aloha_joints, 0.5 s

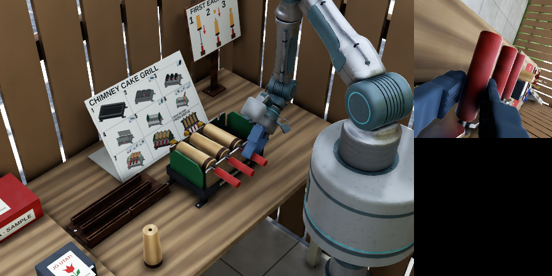R joints 41 61 120 -118 -56 92, 382 -63 135, 17 81 -56, 17 53 83, 22. Torso joints 318. Base. Camera -3 1202 1325, 29 -70 -65, -92 -38 0
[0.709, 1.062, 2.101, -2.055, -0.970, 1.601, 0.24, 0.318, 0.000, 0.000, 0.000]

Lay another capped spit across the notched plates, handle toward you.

[0.710, 1.064, 2.100, -2.056, -0.969, 1.602, 0.49, 0.318, 0.000, 0.000, 0.000]
